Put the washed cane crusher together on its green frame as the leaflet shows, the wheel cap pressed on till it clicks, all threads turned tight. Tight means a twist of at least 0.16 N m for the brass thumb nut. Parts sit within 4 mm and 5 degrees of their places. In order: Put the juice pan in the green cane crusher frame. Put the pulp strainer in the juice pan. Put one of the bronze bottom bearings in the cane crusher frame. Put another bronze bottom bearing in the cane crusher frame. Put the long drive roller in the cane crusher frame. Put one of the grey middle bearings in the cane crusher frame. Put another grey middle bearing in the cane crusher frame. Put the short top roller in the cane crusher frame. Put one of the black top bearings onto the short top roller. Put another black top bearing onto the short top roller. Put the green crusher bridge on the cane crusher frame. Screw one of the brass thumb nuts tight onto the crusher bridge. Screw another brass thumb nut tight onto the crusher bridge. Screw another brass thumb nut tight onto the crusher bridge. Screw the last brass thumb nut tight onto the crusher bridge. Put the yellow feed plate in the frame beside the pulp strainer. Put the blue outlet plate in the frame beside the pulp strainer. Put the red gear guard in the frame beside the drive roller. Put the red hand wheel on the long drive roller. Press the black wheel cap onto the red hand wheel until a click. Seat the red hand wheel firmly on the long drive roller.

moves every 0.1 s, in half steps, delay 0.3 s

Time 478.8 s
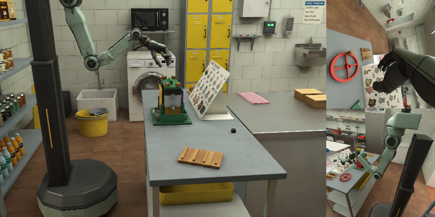C519 R501590731541582459576494564051t520522649i531592650m508592649r487548579e384587730

B499500497
B497500491
B495500485
B494500479
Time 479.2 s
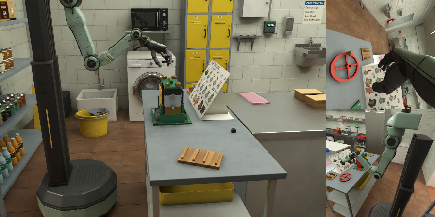C519 R501590730541582459576494564055t519519649i531593650m508594650r487548580e384587730

R498498498 B492500473
B490500467
R500500498 B488500462
B487501457
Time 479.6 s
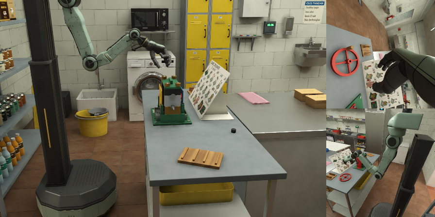C519 R498590720538582457580494559055t519519649i531593650m508594650r487548580e381587727

B485501453
B484501449
B483501445
B482501441
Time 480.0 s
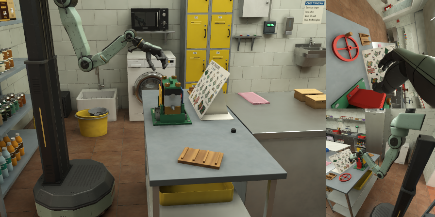C519 R490590699532582452587494549055t519519649i531593650m508594650r487548580e375587720

B481501439
R498498498 B480501436
B479501434
B479501432
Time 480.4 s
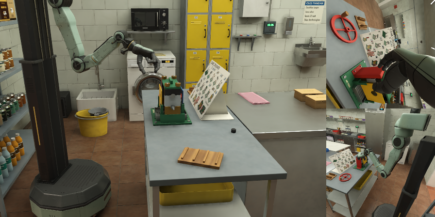C519 R475590672523582447594494533055t519519649i531593650m508594650r487548580e366587714

B479501431
B478502430
B478502431
B479502433
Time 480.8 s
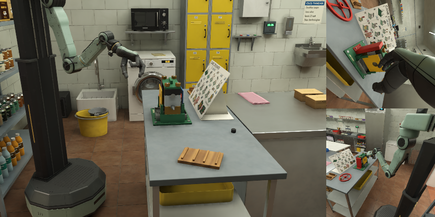C519 R451590644512582444599494512055t519519649i531593650m508594650r487548580e353587708

B480501435
B480501436
B480501437
B481501440
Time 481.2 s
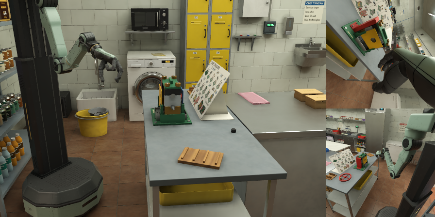C519 R426590624501582443600494494055t519519649i531593650m508594650r487548580e343587705

B483501444
R501500502 B484501447
B485501451
B486501456
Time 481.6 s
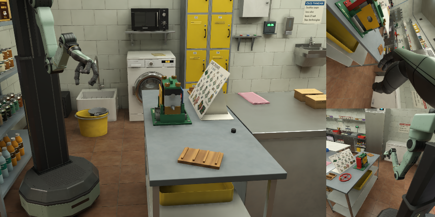C519 R397590610491582443597494476055t519519649i531593650m508594650r487548580e330587704

B488501462
B490501467
B491501472
R503502500 B493501478
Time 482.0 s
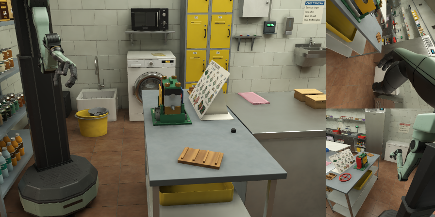C519 R370590601482582445592494460055t519519649i531593650m508594650r487548580e318587706

B495501484
R504500501 B497501490
B499501495
B503501499
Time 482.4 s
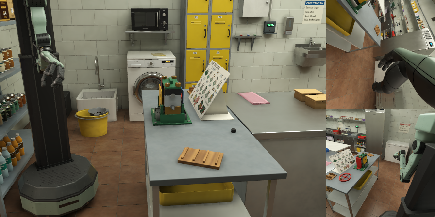C519 R359590599478582447589494454055t519519649i531593650m508594650r487548580e314587707

B509501500
B517500499
B524500497
B530500497
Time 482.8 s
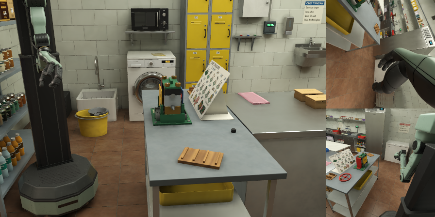C519 R358589599478582447588494454055t519519649i531593650m508594650r487548580e314587707

B537500497
B543500496
B548500497
B552500498
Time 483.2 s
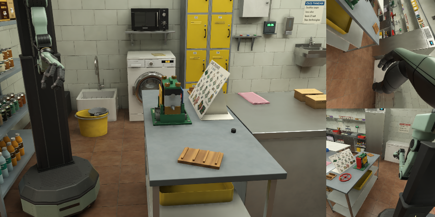C519 R366590587478582447589494454055t519519649i531593650m508594650r487548580e321587695

B555500498
B559500498
B562500498
B563499498
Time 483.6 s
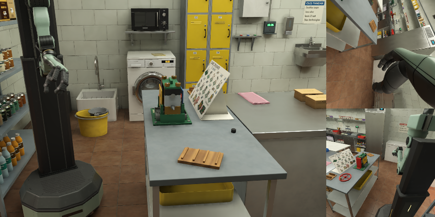C519 R377590567478582447588494454055t519519649i531593650m508594650r487548580e332587675

B563499498
B563500500
B562500501
B560500500
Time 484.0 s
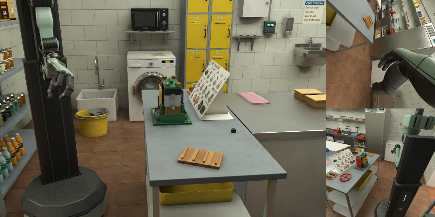C519 R388590546478582447588494453055t519519649i531593650m508594650r487548580e342587657

B557499499
B554499500
B550500502
B544500503
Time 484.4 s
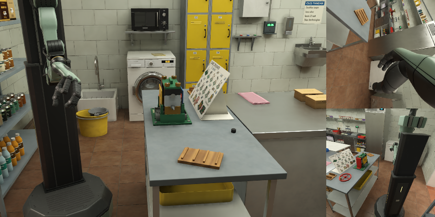C519 R402590523478582447588494454055t519519649i531593650m508594650r487548580e356587634

B538500500
B533500500
B527500500
B520500500
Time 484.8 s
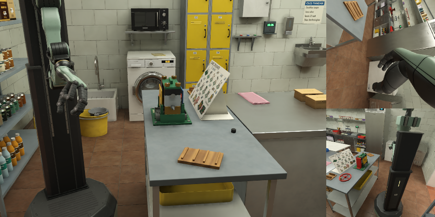C519 R413590505478582447588494454055t519519649i531593650m508594650r487548580e367587615

B512500500
B505500501
B501500504
B502500509
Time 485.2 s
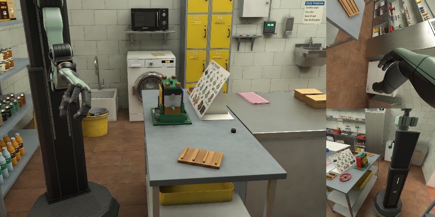C519 R418590495478582447588494453055t519519649i531593650m508594650r487548580e373587604

B503500515
B505500521
B506500528
R502500501 B508500533
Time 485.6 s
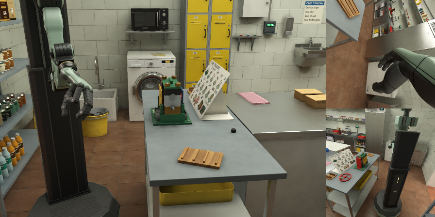C519 R422589496479582446589494456055t519519649i531593650m508594650r487548580e375587603

B509500538
B510500543
B511500548
B512500552
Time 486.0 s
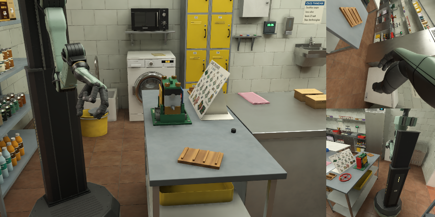C519 R436590500483582445593494463055t519519649i531593650m508594650r487548580e379587603

R501500501 B513500556
B514501559
R501500502 B515501563
B515501564
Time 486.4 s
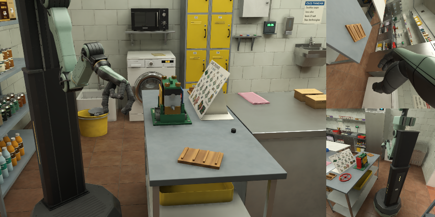C519 R459590509492582443597494477055t519519649i531593650m508594650r487548580e388587603

B515501566
B516501568
R500498500500498500500 B516501569
R501500502 B516501569
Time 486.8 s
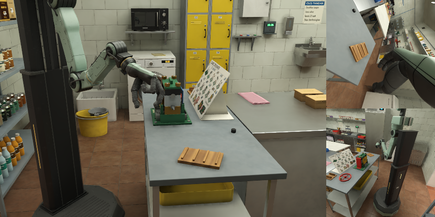C519 R490590530504582443600494499055t519519649i531593650m508594650r487548580e401587606

B516501568
B516501567
B516501566
B515501564
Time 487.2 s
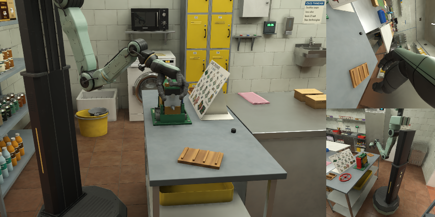C519 R516590556517582445598494521055t519519649i531593650m508594650r487548580e413587611

B514501561
B514501558
R498498498 B513501554
B512501550
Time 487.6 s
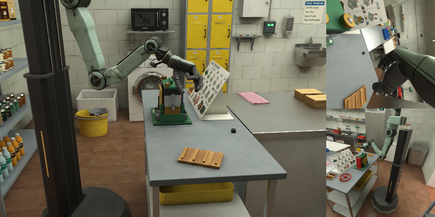C519 R534590584527582449592494539055t519519649i531593650m508594650r487548580e422587617

B511500546
B510500541
R500500500 B508500536
B507500531
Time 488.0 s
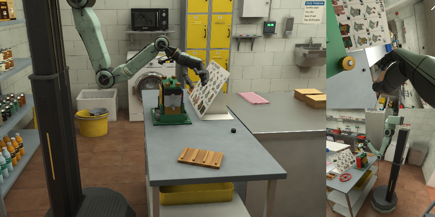C519 R543590605534582454585494552055t519519649i531593650m508594650r487548580e427587622

B506500525
B505500519
R500500498 B503500513
R499500496
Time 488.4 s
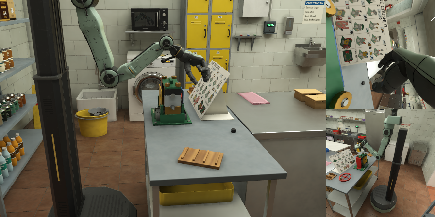C519 R549590624539582458579494561055t519519649i531593650m508594650r487548580e432587628

hold
hold
R500500500500502500500
hold
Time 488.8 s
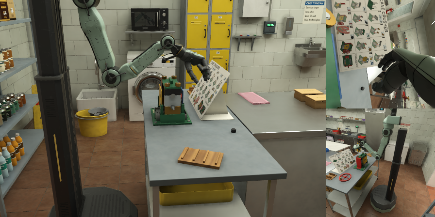C519 R550590627540582459577494563055t519519649i531593650m508594650r487548580e433587630

hold
hold
hold
R495500513500498500500
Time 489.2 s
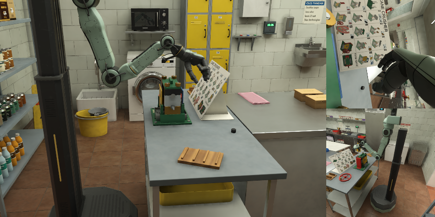C519 R549590627539582458578494562055t519519649i531593650m508594650r487548580e433587630

R490500531502494502500
R485500550503488505500
R480500563503484507500
R473500578504478509500
R471500590506472511500
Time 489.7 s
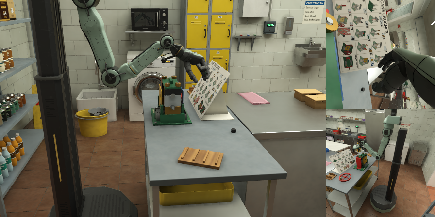C519 R548590632540583460576495565055t519519649i531593650m508594650r487548580e432587631

R470502594506470513500
R473504593505468515500
R473508589507468516500
R474510585507468516500
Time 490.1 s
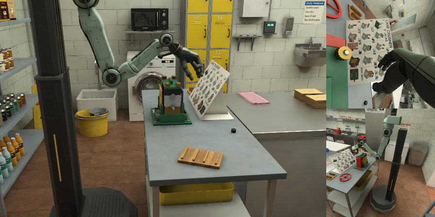C519 R542590650540586470563497577055t519519649i531593650m508594650r487548580e433587633

R474512583505466515500
R477512581505466515500
R477516579505468515500
R479520578503468515500
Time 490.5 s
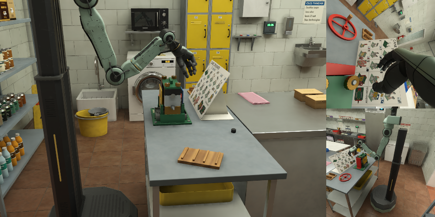C519 R537592668537591481546500589055t519519649i531593650m508594650r487548580e436586636

R480522576503466515500
R478524575503466515500
R478526577501468516500
R479528578501468516500
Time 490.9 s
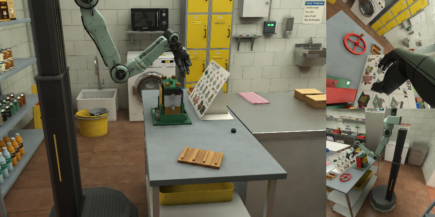C519 R531596686530595491523502597055t519519649i531593650m508594650r487548580e441584640

R479530580501468514500
R479534581501468514500
R476538583501468514500
R476542585499468514500
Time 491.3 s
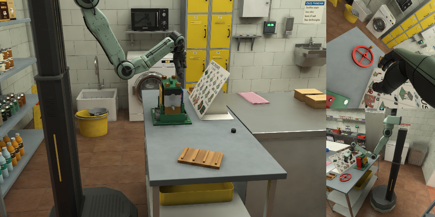C519 R525603705519598498494503600055t519519649i531593650m508594650r487548580e449579648

R478546585499470514500
R478548583500472512500
R481550572498478510500
R484546556499484508500
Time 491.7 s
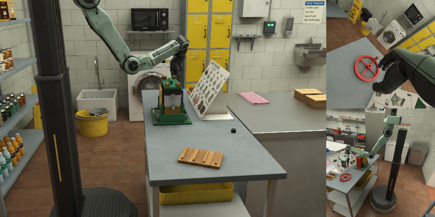C519 R520612724508600500470502595055t519519649i531593650m508594650r487548580e457573658

R489540537501490504500
R494536523502494500500
R498526512
R501516504
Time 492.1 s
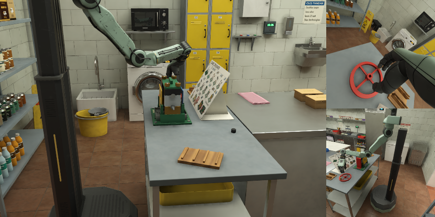C519 R515621737501600499456501590055t519519649i531593650m508594650r487548580e461567666

R500510500
R500504500
R500500500
hold
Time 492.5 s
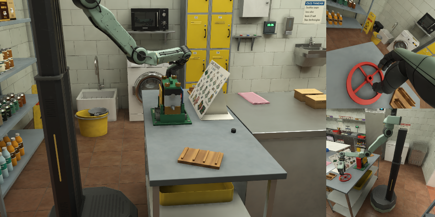C519 R515627741500600499454501589055t519519649i531593650m508594650r487548580e462565668

R498504498t500502500i500498500m500498500
R493524497t500506500i500495500m500495500
R489548494i500495500
R489560494t500505500i500495500m500495500
R496558497502500500500t500504500i500495500m500495500
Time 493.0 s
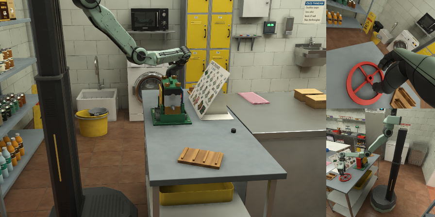C519 R514629741500600500454501589053t519520649i531592650m508592650r487548580e462566668

R500542500t500504500i500495500m500495500
R500524500t500505500i500495500m500495500
R500510500t500505500i500495500m500495500
Rt500505500i500495500m500495500
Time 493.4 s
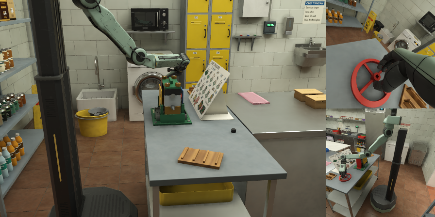C519 R512640740500600500454500589042t520526649i531586650m508586650r487548580e462566668

Rt500505500i500495500m500495500
Rt500505500i500495500m500495500
Rt500501500i500495500m500495500
Ri500499500m500495500
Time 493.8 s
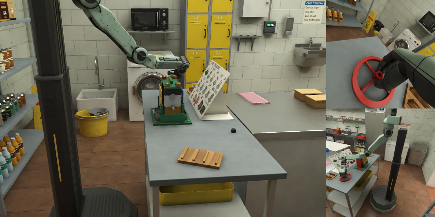C519 R513643740500600500454500589028t520532649i531579650m508579650r487548580e462565668

Rt500509498i499496499m500497499
Rt502523493i498490497m499492496r500500497
Rt503535487i498484494m499487493r500500496
Rt504536486i498483494m499485493
R500500500i497483494m499484493r500500496
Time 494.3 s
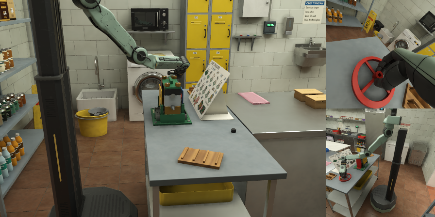C519 R513643740500600500454500589022t519534649i531576650m508575650r487548580e462565668

Ri497483494
R498496500r500500497
R500484500r500501497
R502464500
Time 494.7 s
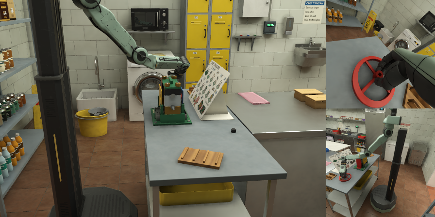C519 R513643740500600500454500589020t519536648i531575650m508574649r487548574e463565668

R505440495r500501497
R506420487
R517408475500502500500r500501497
R528404460500504502500
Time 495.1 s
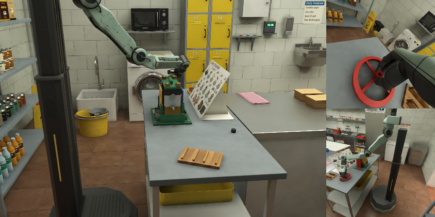C519 R513639739500600500454500589019t519537648i531575650m507575650r487549571e461567667

R537408446501512504500
R543416435503522507500r500501499
R548426428502528509500
R551430424502530509500
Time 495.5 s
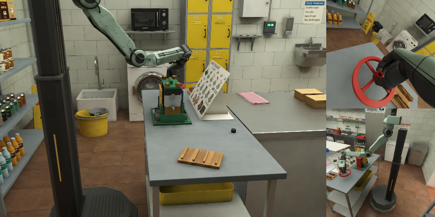C519 R517619733500600501456499590019t519537648i531575650m507575650r487550568e462568662

R551436420504532509500
R552442418504534511500
R550446416506534511500
R548450415506534511500
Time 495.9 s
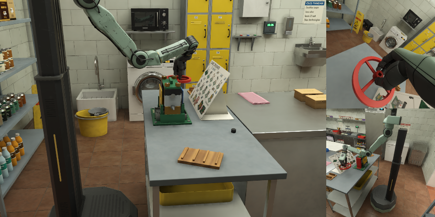C519 R526606719495600503473496596019t519537648i531575650m507575650r487551567e465568656

R546456417506534513500
R542460418505532515500
R540464418505532517500
R538470418505532517500
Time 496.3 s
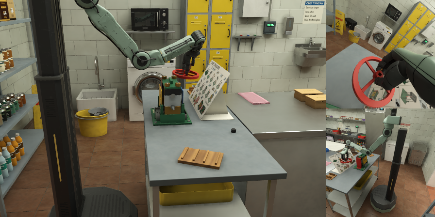C519 R537594701489599510500490600019t519537648i531575650m507575650r487551567e469568645

R533474419505532519500
R529478418505532519500
R525482419504530521500
R523486419504530521500
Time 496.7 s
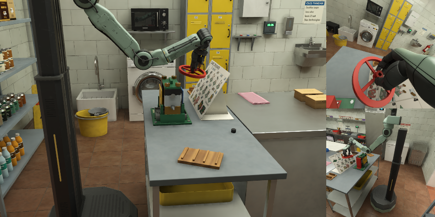C519 R545587683479596518526488596019t519537648i531575650m507575650r487551567e473566636

R519492420504530521500
R513498421504528523500i497482493m500483492
R508504424505526525500
R506506426505526525500
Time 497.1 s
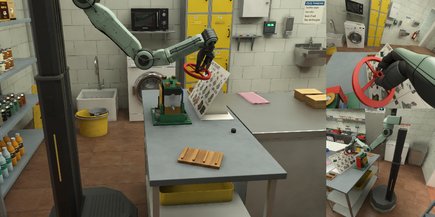C519 R551584666470591528550490586019t519537648i531575650m507575650r487551567e476563626

R501510427503526525500
R498512435502524523500
R497508461501516514500
R498500487
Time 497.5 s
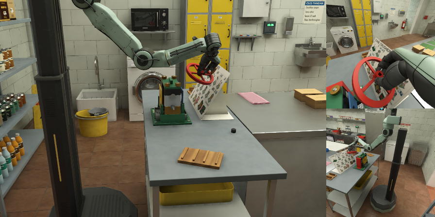C519 R553585648459582540570500572019t519536648i531575650m508575650r487551567e476562615

hold
hold
hold
hold
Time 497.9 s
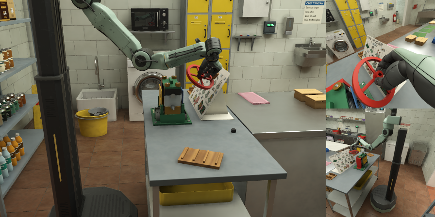C519 R553587640456577545576506565019t519536648i531575650m508575650r487551567e476562612

hold
R498494500
hold
hold
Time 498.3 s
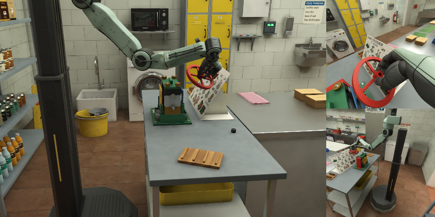C519 R553587641456578545576506565019t519536648i531575650m508575650r487551567e476562613

Rt505534487
R499498494502502502500
R497506471504510511500
R494516446504520521500
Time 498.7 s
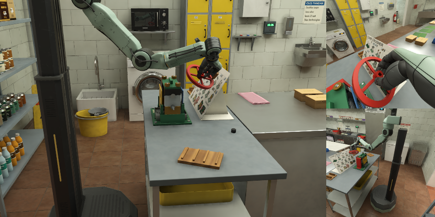C519 R552587641456578545576506565019t519536648i531575650m508575650r487551567e476562613

R490522435505524527500
R485522436505524527500
R485524440505524527500
R484526444505524529500
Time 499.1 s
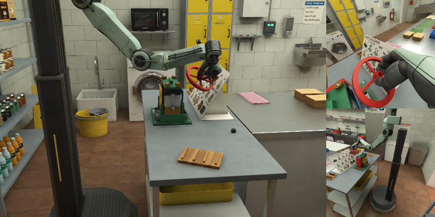C519 R551589634452571551581513557019t520536648i531575650m508575650r487551567e475561608

R482526446505524529500
R480526445505524527500
R478530445505524527500
R477530447505522527500
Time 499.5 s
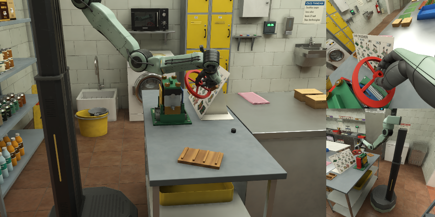C519 R548594623449559562585528544019t520536648i531575650m508575650r487551567e473561603

R475528449505522529500
R475528449505524529500
R473530448505524527500
R471532450507522528500
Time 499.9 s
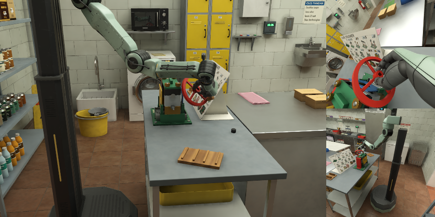C519 R544601611450545574584545530019t520537648i531575650m508575650r487551567e470561597

R469530449507522528500
R467530449507522528500
R463532448507522528500
R460532450507522528500
